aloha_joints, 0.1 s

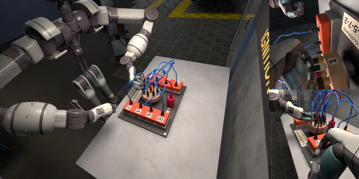R joints 83 84 -102 119 126 -37 -35, 422 -283 124, -29 36 -89, 67 74 8, 7, tips 25 39 133, 26 77 135, 8 55 93. L joints 87 41 -124 130 -36 -63 40, 552 4 139, 94 4 -34, -10 99 -13, 5, tips 21 -42 132, 26 -78 134, 9 -56 78. Torso joints 562. Base. Camera 898 -598 807, -43 57 -70, 87 48 -14
[1.522, 0.723, -2.169, 2.274, -0.621, -1.093, 0.699, 0.04, 0.021, -0.042, 0.132, 0.026, -0.078, 0.134, 0.009, -0.056, 0.078, 1.449, 1.472, -1.788, 2.085, 2.190, -0.638, -0.614, 0.06, 0.025, 0.039, 0.133, 0.026, 0.077, 0.135, 0.008, 0.055, 0.093, 0.562, 0.000, 0.000, 0.000]

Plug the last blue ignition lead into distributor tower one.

[1.520, 0.723, -2.169, 2.278, -0.620, -1.096, 0.696, 0.04, 0.021, -0.041, 0.132, 0.027, -0.078, 0.134, 0.009, -0.056, 0.078, 1.449, 1.472, -1.788, 2.085, 2.190, -0.638, -0.614, 0.06, 0.024, 0.039, 0.133, 0.027, 0.078, 0.135, 0.009, 0.054, 0.094, 0.562, 0.000, 0.000, 0.000]
